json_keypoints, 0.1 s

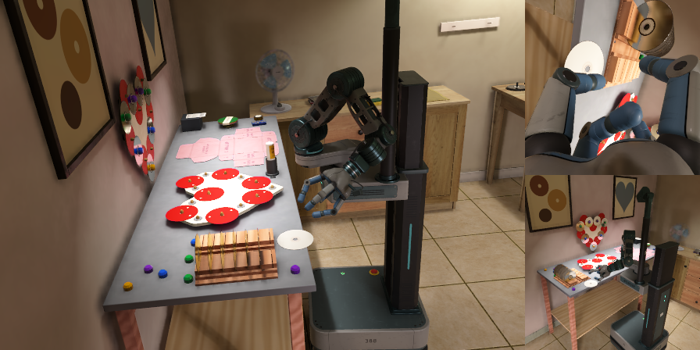R 225 404 102, 77 29 -56, 63 -44 64, 45, tips 0 -27 157, 61 0 157, 0 37 159, 24 0 98. Base. Camera 240 1659 793, 9 -91 -41, -99 -6 -9
{"arm": {"points": [132.6, 368.9, 169.3, 204.9, 418.3, 81.0, 246.0, 389.5, 122.6], "thumb": [0.0, -26.7, 157.4], "index": [61.0, 0.0, 157.4], "middle": [0.0, 37.4, 159.0], "ring": [23.8, 0.0, 98.3]}, "base": [0.0, 0.0, 0.000]}

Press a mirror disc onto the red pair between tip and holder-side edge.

{"arm": {"points": [102.5, 373.3, 124.9, 189.1, 416.1, 47.6, 219.9, 399.5, 96.0], "index": [60.8, 0.0, 157.7], "middle": [0.0, 31.4, 158.0], "ring": [23.8, 0.0, 98.6]}}
